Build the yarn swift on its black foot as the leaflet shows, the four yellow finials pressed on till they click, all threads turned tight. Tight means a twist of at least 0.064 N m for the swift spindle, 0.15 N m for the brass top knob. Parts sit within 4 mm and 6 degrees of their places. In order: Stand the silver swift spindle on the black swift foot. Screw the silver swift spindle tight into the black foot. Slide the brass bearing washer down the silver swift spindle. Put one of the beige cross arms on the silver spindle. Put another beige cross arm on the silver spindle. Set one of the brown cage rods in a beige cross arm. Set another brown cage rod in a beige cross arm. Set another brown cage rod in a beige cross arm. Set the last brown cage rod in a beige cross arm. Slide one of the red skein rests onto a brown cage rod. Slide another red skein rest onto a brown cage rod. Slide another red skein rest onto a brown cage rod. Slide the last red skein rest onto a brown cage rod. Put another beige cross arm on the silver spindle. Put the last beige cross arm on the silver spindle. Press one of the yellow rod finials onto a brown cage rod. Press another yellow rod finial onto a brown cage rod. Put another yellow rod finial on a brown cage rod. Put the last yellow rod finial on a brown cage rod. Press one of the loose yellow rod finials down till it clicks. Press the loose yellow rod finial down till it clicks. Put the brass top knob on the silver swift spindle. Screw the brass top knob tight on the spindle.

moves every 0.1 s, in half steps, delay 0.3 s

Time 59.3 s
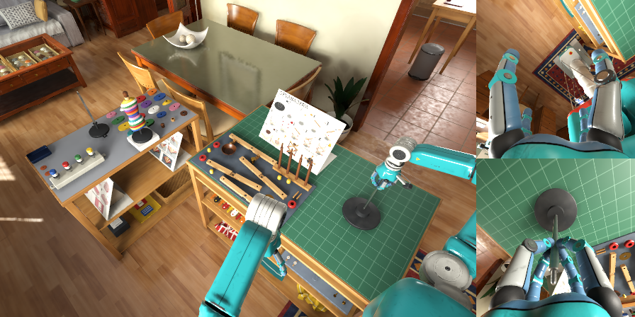C549 R642722403500600500409500541010t500488624i511500623m500511623r487500624e686651349 L515674316500600500568500573126t500573623i573500623m500427623r427500623e487640252

Rt500496500
hold
R502502499500498500500r499500500
R502502499500466500500
R502500499500422500500e503508501
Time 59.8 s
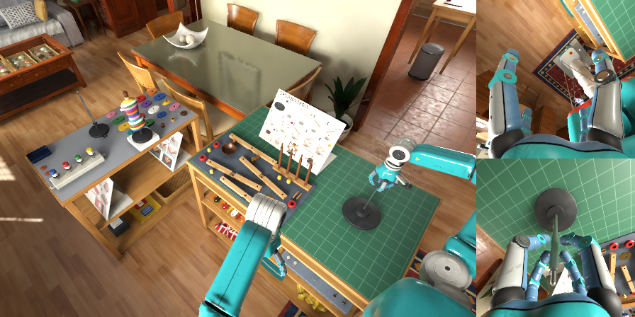C549 R642723403500600500409500541027t500479623i519500623m500519623r480500623e686651349 L515674316500600500568500573126t500573623i573500623m500427623r427500623e487640252

R500500500500400500500
R500502500499394498500
R501504497499394498500
R501502497500396500500
R502500499500396500500
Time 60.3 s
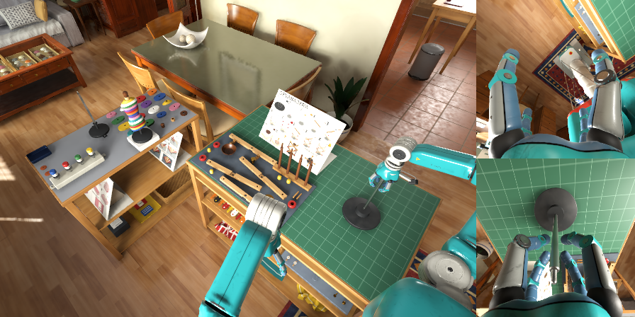C549 R642722403500600500400500494027t500479623i520500623m500520623r479500623e687652349 L515674316500600500568500573126t500573623i573500623m500427623r427500623e487640252

R502500499502394499500
R500502500502394499500e504506498
R502502499499392498500
R502502499499394498500
R499502498500394500500
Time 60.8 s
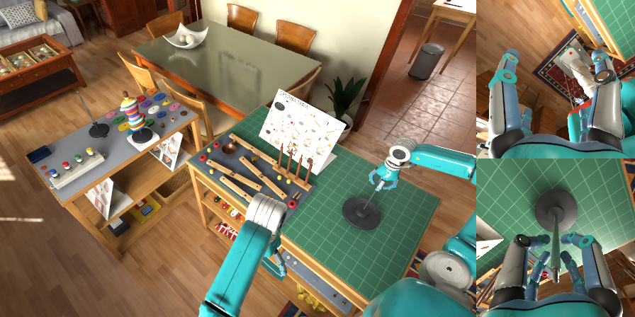C549 R642722403500600500459500409027t500479623i520500623m500520623r479500623e687652349 L515674316500600500568500573126t500573623i573500623m500427623r427500623e487640252

R499502498500394500500
R502502499502394499500
R502502499502396499500e504506498
R502502499500396500500
R500500500499394498500
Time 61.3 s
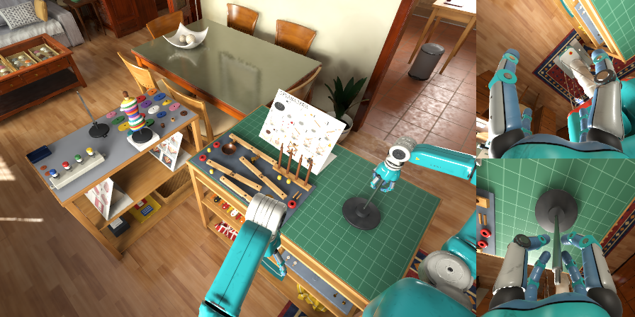C549 R642723403500600500547500412027t500479623i520500623m500520623r479500623e687652349 L515674316500600500568500573126t500573623i573500623m500427623r427500623e487640252

R502502499499394498500
R501502497500394500500
R502502499500394500500
R500500500500394500500e501506502
R500502500500394500500
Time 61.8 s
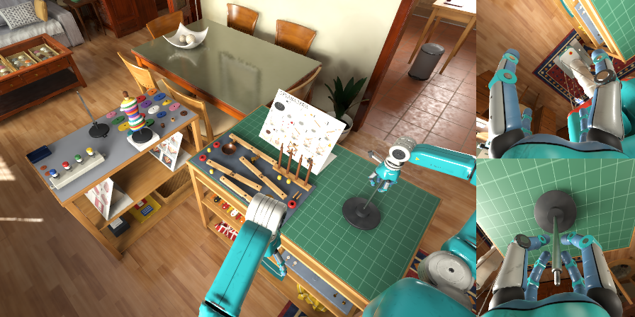C549 R642723403501600500600499490027t500479623i520500623m500520623r479500623e687652349 L515674316500600500568500573126t500573623i573500623m500427623r427500623e487640252

R502502499502394499500
R502502499501394497500
R501500497499394498500
R501502497499394498500
R500502500500394500500e504506498
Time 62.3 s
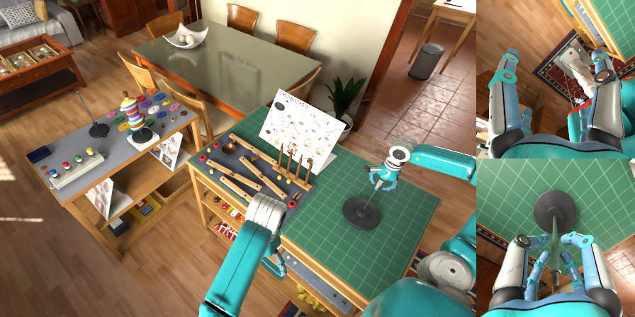C549 R642723403500600500562500578027t500479623i520500623m500520623r479500623e687653349 L515674316500600500568500573126t500573623i573500623m500427623r427500623e487640252

R500502500500398500500
R502502499500430500500
R502502499500472500500
R502502499500494500500
hold
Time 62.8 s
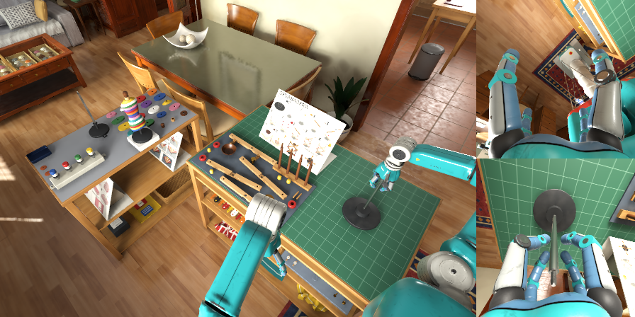C549 R642723403500600500463500593027t500479623i520500623m500520623r479500623e687653349 L515674316500600500568500573126t500573623i573500623m500427623r427500623e487640252

Rt500502500i498500500m500498500r502500500
Rt500505500i496500500m500496500r505500500
Ri496500500m500496500
Rt500505500i495500500m500495500r505500500
Rt500505500i495500500m500495500r505500500
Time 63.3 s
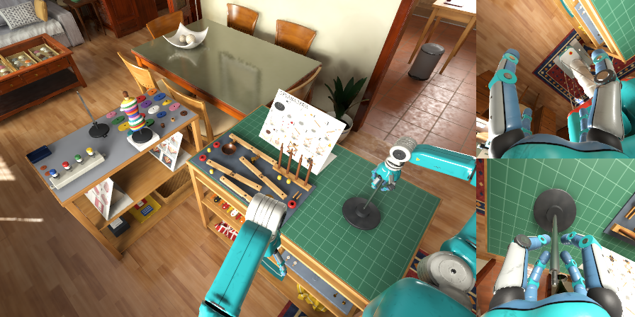C549 R642723403500600500457500590026t500481623i519500623m500519623r480500623e687653349 L515674316500600500568500573126t500573623i573500623m500427623r427500623e487640252

Rt500505500i495500500m500495500r505500500
Rt500505500i495500500m500495500r505500500
Rt500500499i495500500m500495500r506500500
Rt500499500i495500500m500495500r501500500
Rt500501500i498500500m500499500r503500499
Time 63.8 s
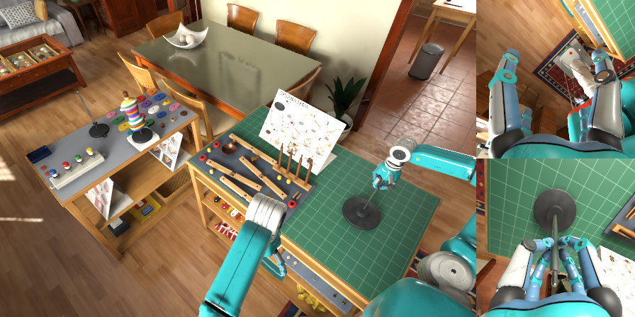C549 R642723403500600500457500590010t500488624i512500623m500512623r487500624e687653349 L515674316500600500568500573126t500573623i573500623m500427623r427500623e487640252

Rt500508497i491500495m500491495r511500494
Rt500514493i483500489m500483489r520500489
R500502500500502500500t500514492i482500487m500481487r521500487
R499500498500536500500i483500489m500482489
R499500498500578500500
R500500500501600502500m500483489
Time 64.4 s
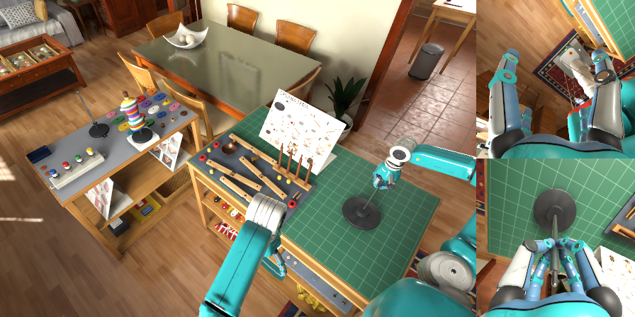C549 R642723403500600500457500590006t500489623i509500623m500509623r489500624e687653349 L515674316500600500568500573126t500573623i573500623m500427623r427500623e487640252

R499500498501604502500
R499500498501606502500i482500489m500482488r521500487e502504499
R499500498501606502500t500515491i480500487m500479486r523500485
R499500498501606502500t500517490i478500485m500477484r526500483
R499500498499606503500t500517489i477500484m500476483r526500482
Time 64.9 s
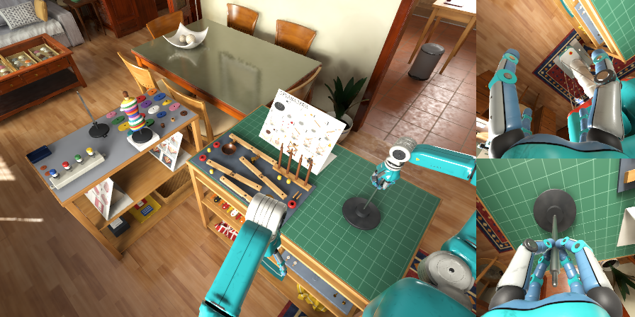C549 R642723403500600500533500594006t500490623i509500623m500510623r489500624e687653349 L515674316500600500568500573126t500573623i573500623m500427623r427500623e487640252

R499500498499606503500
R498500496501606502500
R498500496500606500500
R496500497500604500500e501504502
R496500497501606502500
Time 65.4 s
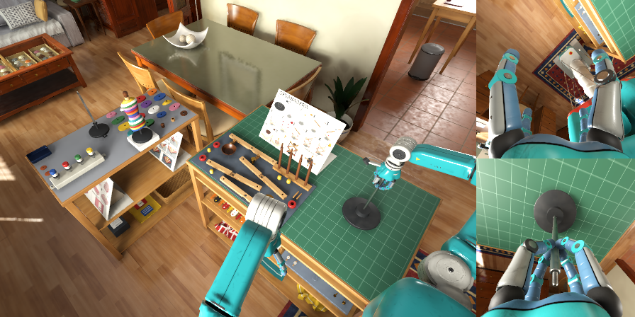C549 R642723403500600500597500523006t500490623i509500623m500510623r489500623e687653349 L515674316500600500568500573126t500573623i573500623m500427623r427500623e487640252

R496500497501606502500
R496500497501606502500
R497500499501604502500t500517489i477501484r526501482
R497500499501604502500i477501484r526501482
R497500499501606502500i477501484r526501482
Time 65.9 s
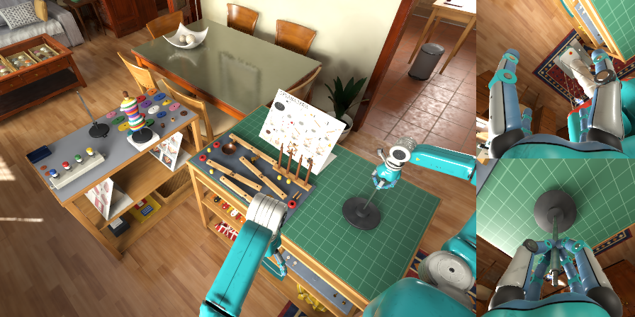C549 R642723403501600500572500430006t500490623i509500623m500510623r490500623e687652349 L515674316500600500568500573126t500573623i573500623m500427623r427500623e487640252

R497500499501606502500i477502484r526501482e502504499
R496500500501606502500i477502484r526502482
R496500500501606502500i477502484r526502482
R497500499501606502500i477502484r525502482
R497500499501606502500i477502484r525502482
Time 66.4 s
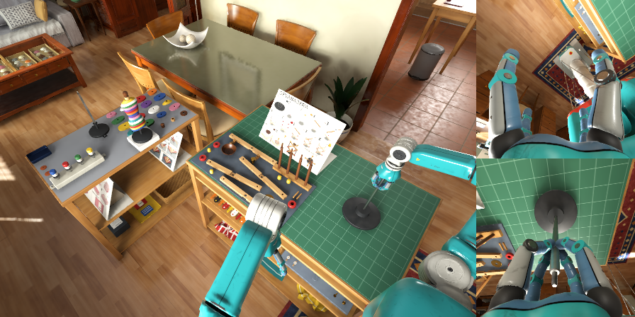C549 R642723403500600500481500402006t500490623i509500623m500509623r490500623e687652349 L515674316500600500568500573126t500573623i573500623m500427623r427500623e487640252

R498500501501604502500i477502484r526502482
R498500501501604502500i477502484r526502482e501504502
R498500501500606500500i477502484r526502482
R498500501501606502500i477502484m501476483r526502482
R498500501501602502500i477502484m501476483r526502482
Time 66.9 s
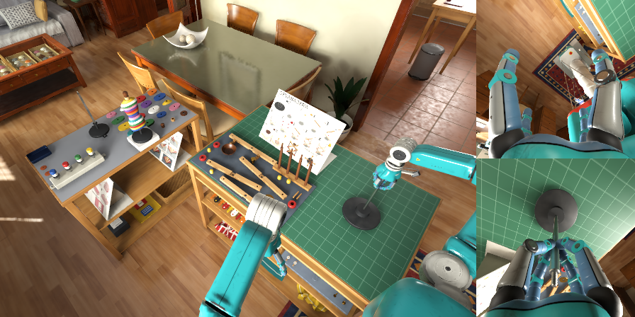C549 R642723403500600500407500462006t500490623i509500623m500509623r490500623e686651349 L515674316500600500568500573126t500573623i573500623m500427623r427500623e487640252

R498500501501570502500t500518488i477502484m501476483r526502482
R498500501500528500500i477502484m501476483r526502482
Ri477502484m501476483r526502482
Ri477503484m501476483r526503482
Rt500515490i480502487m501480486r522502485
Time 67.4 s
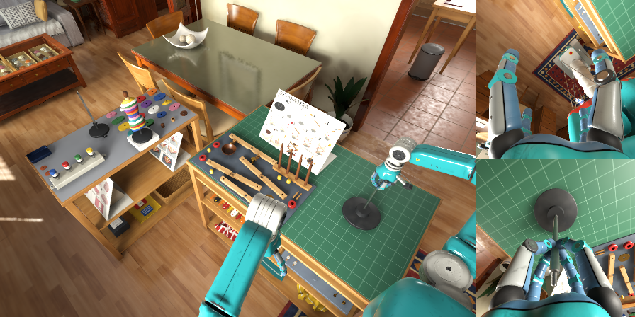C549 R642723403501600500409500542006t500490623i509500623m500509623r490500623e686651349 L515674316500600500568500573126t500573623i573500623m500427623r427500623e487640252

Rt500507496i491501495m500491495r510501495
Rt500499500i501500500m500501500r499500500
Rt500498500i502500500m500502500r498500500
R500502500t500498500i503500500m500503500r498500500
Rt500497500i503500500m500504500r497500500
Rt500492499i509500500m500509500r492500499
Rt500492499
Rt500495500
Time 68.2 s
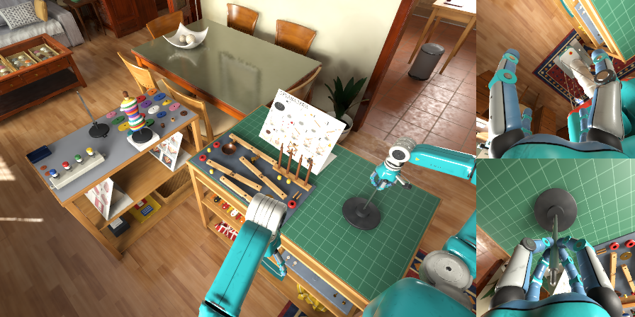C549 R642723403500600500409500542012t500486623i512500623m500512623r487500624e686651349 L515674316500600500568500573126t500573623i573500623m500427623r427500623e487640252

hold
R502502499500498500500
R502502499500464500500t500501500
R502502499500422500500
R501500497500400500500
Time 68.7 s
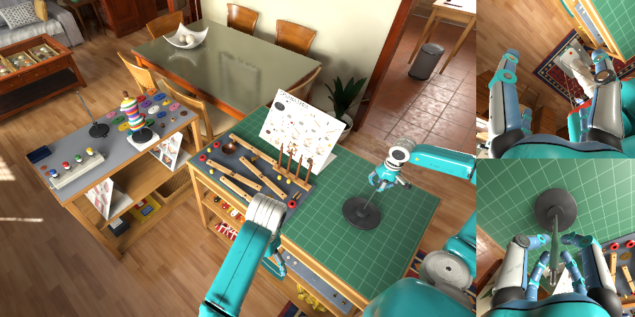C549 R642723403501600500409500541028t500479623i520500623m500520623r479500623e686651349 L515674316500600500568500573126t500573623i573500623m500427623r427500623e487640252

R499500498500396500500e504506498
R500502500499394498500
R502502499499394498500
R502502499500394500500
R502502499500394500500
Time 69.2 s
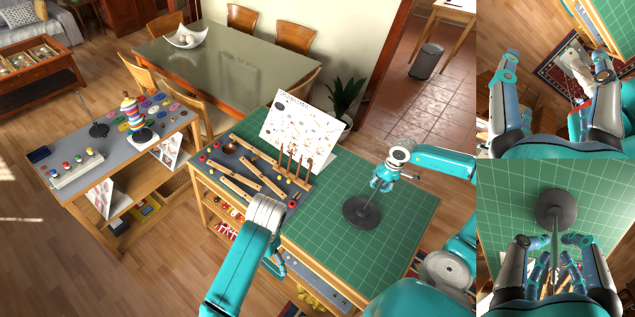C549 R642723403500600500410500456027t500480623i520500623m500520623r479500623e686652349 L515674316500600500568500573126t500573623i573500623m500427623r427500623e487640252

R502502499502394499500
R499502498502394499500e504506498
R501502497499394498500
R502500499499394498500
R502502499500394500500
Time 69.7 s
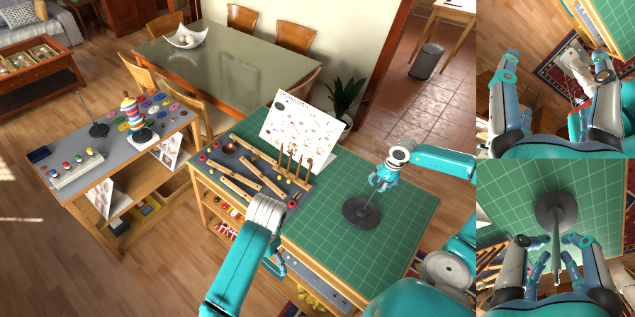C549 R642723403500600500478500402027t500480623i520500623m500520623r479500623e686652349 L515674316500600500568500573126t500573623i573500623m500427623r427500623e487640252

R500502500500394500500
R500502500500394500500
R502502499502396499500e504506498
R502500499502396499500
R501500497500394500500
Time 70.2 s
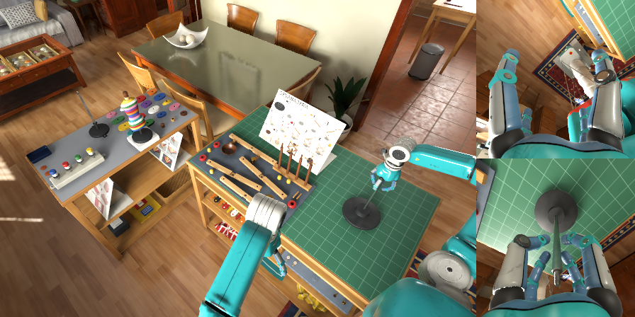C549 R642723403500600500577500437027t500480623i520500623m500520623r479500623e686652349 L515674316500600500568500573126t500573623i573500623m500427623r427500623e487640252

R501502497499394498500
R500502500499394498500
R500502500500394500500
R500502500500394500500
R502502499500394500500e503508501
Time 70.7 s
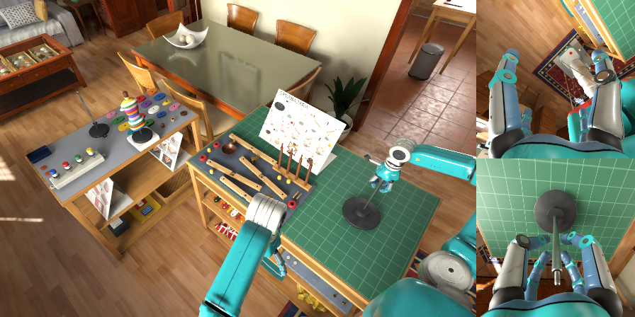C549 R642723403500600500595500530027t500480623i520500623m500520623r479500623e687652349 L515674316500600500568500573126t500573623i573500623m500427623r427500623e487640252

R502502499499394498500
R500500500502394499500
R501502497501394497500
R501502497499394498500
R502502499500398500500
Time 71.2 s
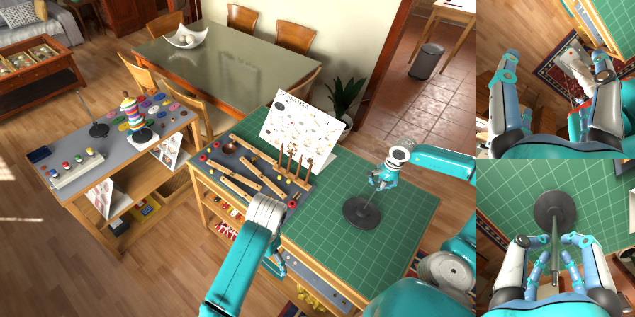C549 R642723403500600500536500593027t500480623i520500623m500520623r479500623e687653349 L515674316500600500568500573126t500573623i573500623m500427623r427500623e487640252

R502502499500430500500
R502502499500472500500
hold
hold
Rt500502500i498500500m500498500r502500500
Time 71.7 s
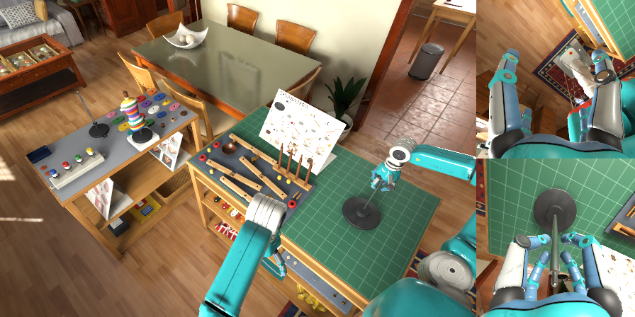C549 R642723403500600500457500590027t500480623i520500623m500520623r479500623e687653349 L515674316500600500568500573126t500573623i573500623m500427623r427500623e487640252

Rt500505500i495500500m500496500r504500500
Rm500496500
Rt500505500i495500500m500496500r504500500
Rt500505500i495500500m500495500r504500500
Rt500505500i495500500r504500500
Rt500505500i495500500m500495500r504500500
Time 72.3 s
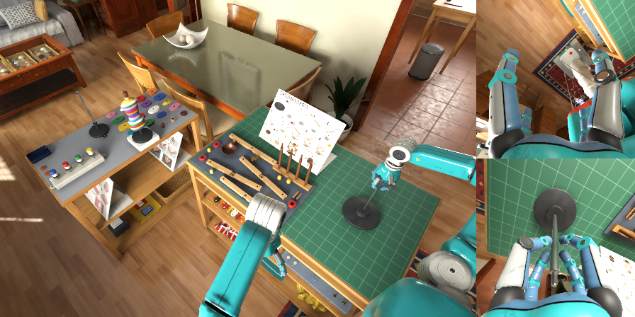C549 R642723403500600500457500590020t500484623i516500623m500517623r482500623e687653349 L515674316500600500568500573126t500573623i573500623m500427623r427500623e487640252

Rt500500499i494500500m500495500r505500500
Rt500499500i494500500m500495500r505500500
Rt500501499i499500499m500499499r501500499
Rt500508497i490500494m500491495r509500495
Rt500515492i481500487m500482488r518500488
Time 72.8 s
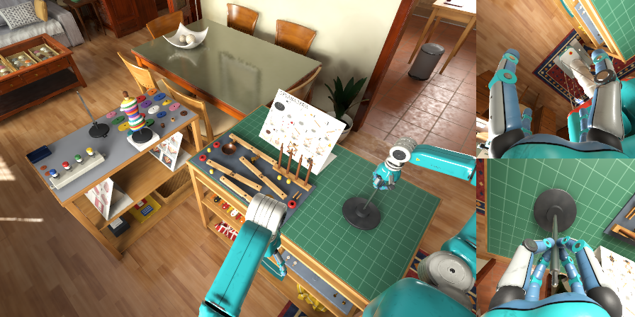C549 R642723403500600500457500590010t500488623i510500624m500511624r487500623e687653349 L515674316500600500568500573126t500573623i573500623m500427623r427500623e487640252

R500502500500502500500t500519489i474500481m500475482r525500483
R500500500500536500500i475500482m500476483r524500484
R500500500500578500500t500517489i476500483e502504499
R500500500501600502500
R502500499501604502500
R501500497500606500500
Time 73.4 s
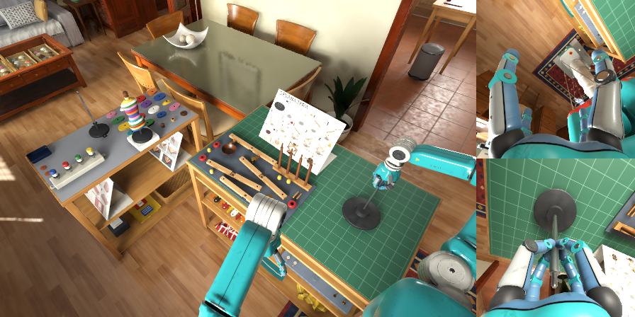C549 R642723403500600500475500597006t500490623i508500623m500509622r489500622e687653349 L515674316500600500568500573126t500573623i573500623m500427623r427500623e487640252

R501500497500606500500
R501500497501606502500
R501500497501606502500e504504498
R501500497501606502500
R498500496501606502500
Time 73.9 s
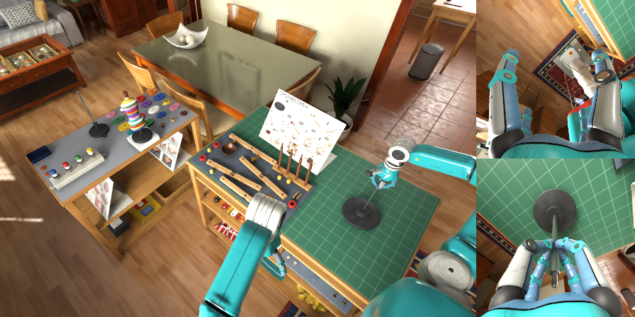C549 R642723403501600500567500574006t500490622i508500622m500509622r489500622e687652349 L515674317500600500568500573126t500573623i573500623m500427623r427500623e487640252

R498500496501606502500i477501484r524501484
R498500496499606503500
R498500496499604503500
R496500497500606500500t500517489i477501484r523501485
R496500497500606500500i477501484r523501485e501504502
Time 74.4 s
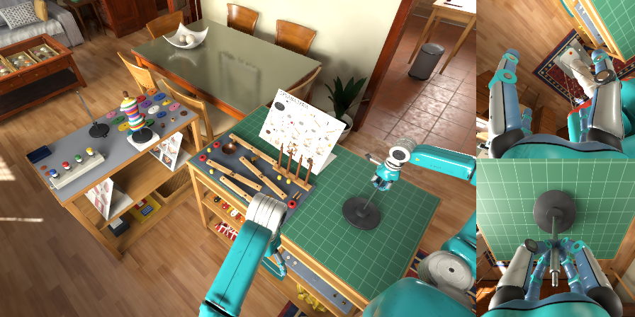C549 R642723403500600501600500493006t500490622i508500623m500510622r489500622e687652349 L515674317500600500568500573126t500573623i573500623m500427623r427500623e487640252

R496500497501606502500i477501484r523501485
R496500497501606502500i477501483r523501485
R496500497501604502500i477501483r523501485
R495500498501604502500i477502484r523502485
R496500500501606502500i477502484r523502485
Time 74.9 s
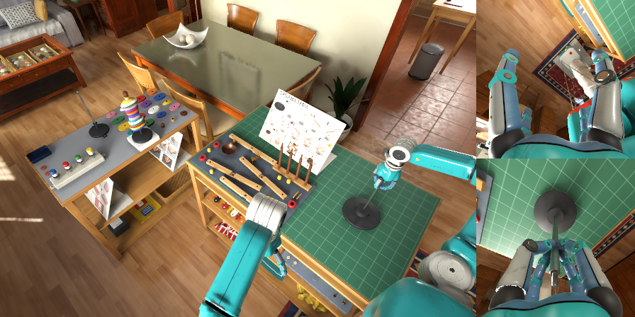C549 R643723403501600500548500413006t500490623i508500623m500510622r489500622e687652349 L515674316500600500568500573126t500573623i573500623m500427623r427500623e487640252

R496500500501606502500i476502483r523502485
R496500500501606502500i477502484r523502485e502504499
R496502500501606502500i477502484m500477484r523502485
R496500502501606502500i477502483r522502485
R496500502501606502500i477502483r522502485
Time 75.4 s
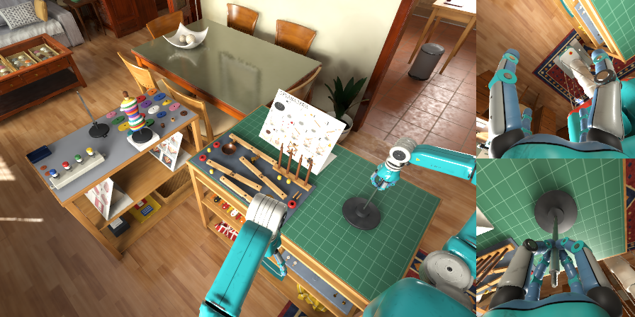C549 R643723403501600500453500412006t500490623i508500623m500509622r489500622e686651349 L515674316500600500568500573126t500573623i573500623m500427623r427500623e487640252

R496502502501606502500i477502483r523502485
R498502501501604502500t500518488i477502483r522502485
R498500501501602502500i477502484r523502485e502502499
R498500501501570502500i477502484r523502485
R498500501501528502500i477502484r523502485
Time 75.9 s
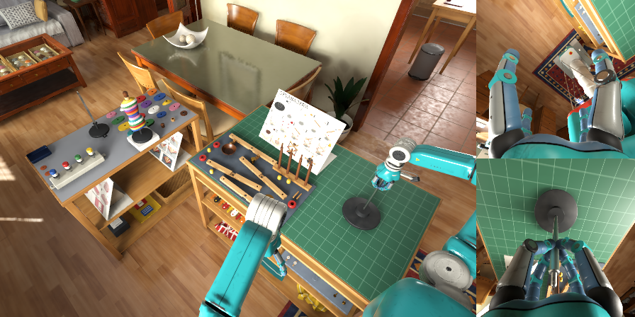C549 R642723403501600500400501492006t500490623i508500623m500509622r489500622e686651349 L515674316500600500568500573126t500573623i573500623m500427623r427500623e487640252

Ri477502484r523502485
R498502501500500500500i477503484r523503484
Ri477503484r523503484
Rt500516490i480502487m500480487r520502487
Rt500507496i491501495m500491495r509501495
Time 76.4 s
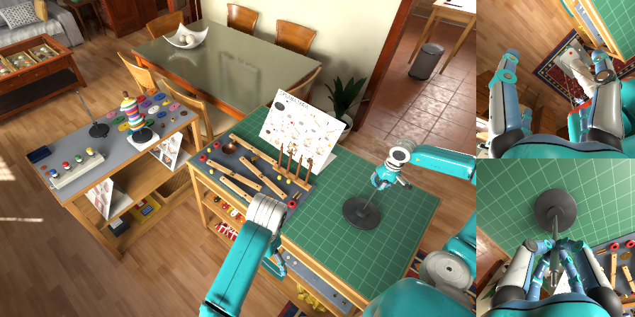C549 R642723403500600500409500542006t500490623i508500623m500509622r489500622e686652349 L515674316500600500568500573126t500573623i573500623m500427623r427500623e487640252

Rt500499500i501500500m500501500r499500500
Rt500498500i502500500m500502500r498500500
Rt500498500i503500500m500503500r497500500
R500502500t500497500i503500500m500504500r497500500
Rt500492500i510500500m500508500r492500500
Rt500491499i509500500r494500500
Rt500495500m500506501
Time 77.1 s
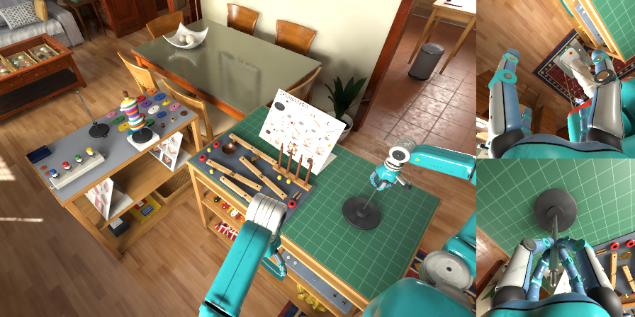C549 R642723403500600500409500542012t500487623i511500623m500512622r486500623e686652349 L515674316500600500568500573126t500573623i573500623m500427623r427500623e487640252

hold
R502502499500496500500
R502502499500464500500
R502502499500424500500
R502502499500402500500
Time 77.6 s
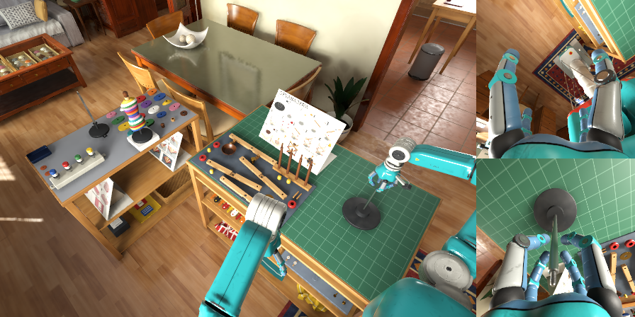C549 R642723403500600500409500542028t500479623i520500623m500520623r480500623e686652349 L515674316500600500568500573126t500573623i573500623m500427623r427500623e487640252

R502502499501398497500
R500500500501396497500
R499500498500396500500e501506502
R502502499500396500500
R502502499500396500500
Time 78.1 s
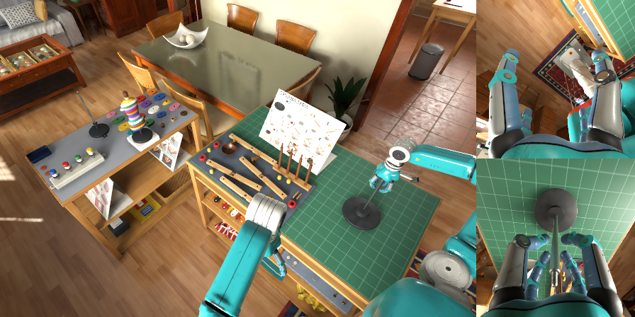C549 R642723403500600500403500477028t500479623i521500623m500520623r480500623e686651349 L515674316500600500568500573126t500573623i573500623m500427623r427500623e487640252

R502502499499396498500
R500502500501396497500
R500502500502396499500e504506498
R501502497500398500500
R501500497500396500500
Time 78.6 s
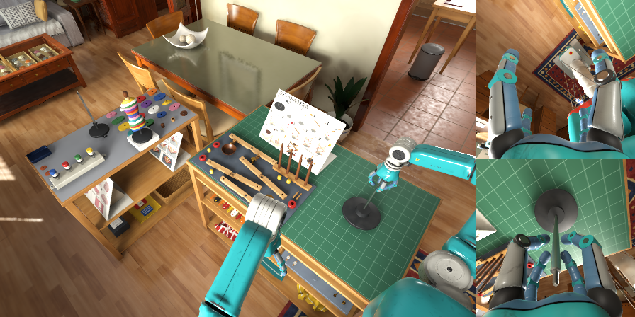C549 R642723403500600500465500406028t500479623i521500623m500520623r479500623e686652349 L515674316500600500568500573126t500573623i573500623m500427623r427500623e487640252

R501502497499396498500
R502502499499398498500
R500502500500396500500
R500502500500396500500
R502502499500396500500e504506498
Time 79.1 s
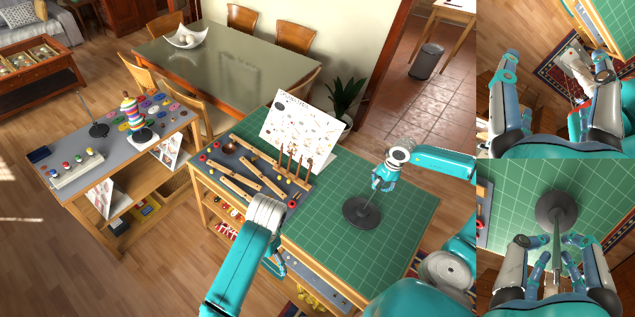C549 R642723403500600500558500419028t500479623i521500623m500520623r479500623e687652349 L515674316500600500568500573126t500573623i573500623m500427623r427500623e487640252

R502500499500396500500
R502500499502396499500
R502502499501396497500
R499502498499396498500
R499502498500396500500
